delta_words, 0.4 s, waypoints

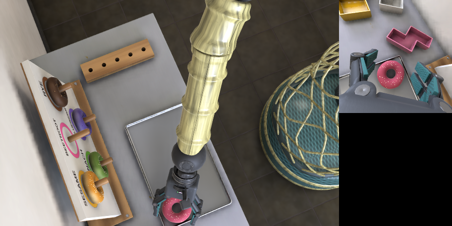R 20 1348 62, -13 81 -57, -97 1 24, 93. Camera 1428, 0 97 25, 100 0 0

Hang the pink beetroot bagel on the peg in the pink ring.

R right 1 down 51 away 2
